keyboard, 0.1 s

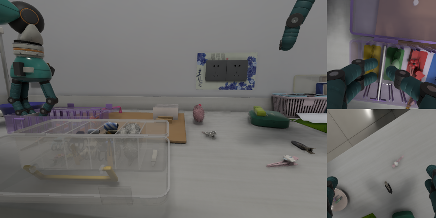R 226 -58 179, 0 100 0, -82 0 57, 126, tips 0 -75 146, 12 74 147, -12 74 147. L -341 87 412, -5 100 2, 100 5 0, 11, tips 0 15 145, 12 -13 146, -12 -14 146. Base. Head 34 10. Camera 884, 0 17 98, 100 0 0

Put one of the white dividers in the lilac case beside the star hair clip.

L> r1 z6
